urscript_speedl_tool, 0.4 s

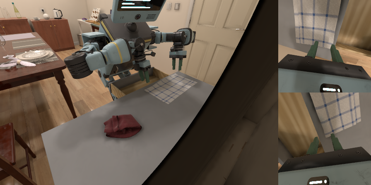R 45 392 677, 26 96 -13, 56 -25 -79, 41. L 280 392 851, 6 96 -29, -60 26 76, 42. Base. Camera 1253, 1 58 81, 100 -2 0

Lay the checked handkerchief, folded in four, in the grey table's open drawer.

speedl(in_tool([0.076, 0.006, -0.067, 0.10, -0.12, 0.80]), a=5) # right
rq_move(149) # right
speedl(in_tool([0.054, -0.202, -0.020, -0.33, 0.11, 0.81]), a=5) # left
rq_move(148) # left
set_base([0.000, 0.000, 0.000])
